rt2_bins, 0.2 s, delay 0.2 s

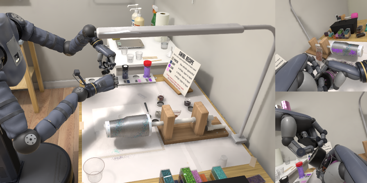R 567 -17 183, 45 82 -37, 83 -23 51, 0, tips 15 39 121, 19 48 123, 4 42 120, -13 48 122, -27 50 108. L 538 -34 237, -1 -32 -95, -80 57 -18, 5, tips 18 -34 104, 19 -61 106, 6 -46 63, -10 -43 56, -22 -42 51. Base. Camera 479 -1081 811, 17 81 -56, 98 -19 3

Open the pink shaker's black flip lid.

0 128 128 128 128 128 128 255 128 128 128 128 128 128 128 128 128 128 128 128 128 128 128 130 127 131 120 119 132 146 127 141 134 127 114 134 128 130 132 128 129 131 129 130 130 128 128 128
